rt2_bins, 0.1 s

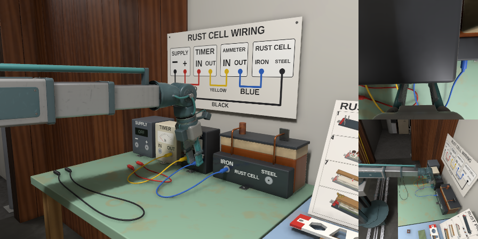R 811 -83 853, 28 0 -96, 0 -100 0, 24. Camera 103 -687 1141, 71 68 -16, 69 -72 0

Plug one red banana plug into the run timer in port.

0 124 133 134 129 128 134 191
